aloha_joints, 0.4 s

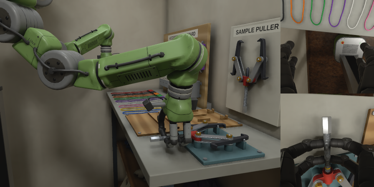R joints 28 -3 38 68 142 142 15, 459 -323 16, 2 30 -95, 7 95 30, 6, tips 18 -11 128, 18 11 129, -18 11 129, -18 -11 128. L joints 27 -32 79 69 66 -154 129, 393 355 119, 0 0 -100, 0 -100 0, 126, tips 18 74 147, 18 -74 147, -18 -74 147, -18 74 147. Torso joints 788. Base. Camera 202 -838 259, 30 94 -18, 95 -31 -1
[0.469, -0.559, 1.371, 1.199, 1.144, -2.693, 2.245, 1.00, 0.018, 0.074, 0.147, 0.018, -0.074, 0.147, -0.018, -0.074, 0.147, -0.018, 0.074, 0.147, 0.495, -0.052, 0.672, 1.180, 2.470, 2.476, 0.267, 0.05, 0.018, -0.011, 0.128, 0.018, 0.011, 0.129, -0.018, 0.011, 0.129, -0.018, -0.011, 0.128, 0.788, 0.000, 0.000, 0.000]

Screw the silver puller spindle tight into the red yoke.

[0.470, -0.560, 1.370, 1.201, 1.143, -2.693, 2.244, 1.00, 0.018, 0.074, 0.147, 0.018, -0.074, 0.147, -0.018, -0.074, 0.147, -0.018, 0.074, 0.147, 0.702, 0.209, 0.512, 0.811, 2.760, 2.646, -0.009, 0.00, 0.018, -0.006, 0.125, 0.018, 0.000, 0.122, -0.018, 0.000, 0.122, -0.018, -0.002, 0.123, 0.788, 0.000, 0.000, 0.000]
